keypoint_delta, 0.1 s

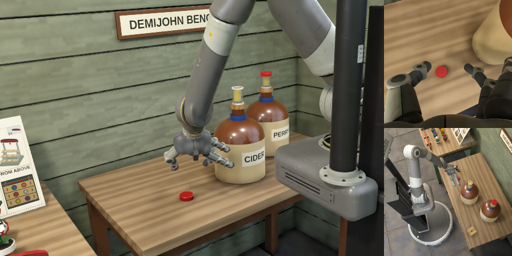R -35 492 1171, -9 81 59, 99 0 16, 79, tips 0 -52 176, 30 124 157, 0 50 178, -30 125 157. Camera 612, -2 30 95, 100 6 0

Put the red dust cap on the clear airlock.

R483531484492500496501501501t500500500i500500500m500500500r500499500
